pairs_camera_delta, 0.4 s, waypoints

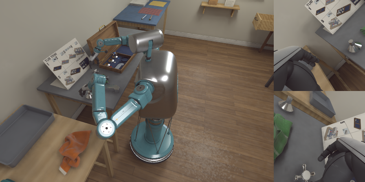R -395 -231 1554, -1 72 69, -75 46 -48, 37, tips 15 11 124, 15 82 125, 7 43 74. L -309 39 1109, -1 72 69, 92 29 -28, 96, tips 15 12 123, 21 -106 124, 4 -106 125. Base. Camera 1824, 1 -72 -69

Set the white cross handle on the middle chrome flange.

R: position x=-4 y=+39 z=+40 rotation rx=+0.3 ry=+1.8 rz=+2.2 grip=+1 thumb thumb_x=+0 thumb_y=+0 thumb_z=+0 index index_x=+0 index_y=+0 index_z=+0 middle middle_x=+0 middle_y=+0 middle_z=+0 | L: position x=+0 y=+0 z=+0 | base forward=+0 left=+0 turn_left=+0.0
